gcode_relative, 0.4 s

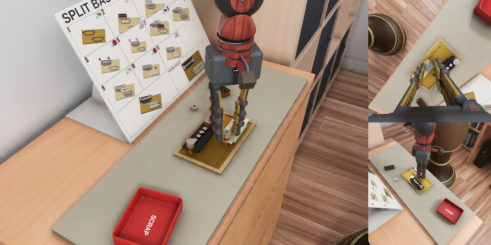R 597 208 848, -1 -1 -100, 85 53 -1, 26. Camera 481 785 1335, 26 -73 -63, -94 -34 0

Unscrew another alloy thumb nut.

G91 G1 X0.8 Y-0.3 Z-0.3 A0.0 B-0.2 C-49.9 S8.9
